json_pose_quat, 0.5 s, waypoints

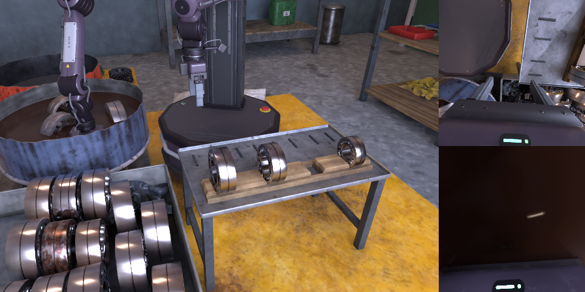R 323 -419 205, 0 0 -100, 31 -95 0, 29. L 315 -7 475, 0 0 -100, 88 47 0, 80. Base. Camera 1224 265 872, -83 -18 -52, -21 98 -1
{"right": {"position": [0.323, -0.419, 0.205], "rotation": [0.002, -0.987, -0.159, 0.000], "gripper": 0.029}, "left": {"position": [0.315, -0.007, 0.475], "rotation": [0.001, -0.513, -0.859, -0.002], "gripper": 0.080}, "base": [0.000, 0.000, 0.000]}

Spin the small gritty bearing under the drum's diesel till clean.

{"right": {"position": [0.317, -0.421, 0.196], "rotation": [-0.002, -0.972, 0.237, 0.001], "gripper": 0.060}}
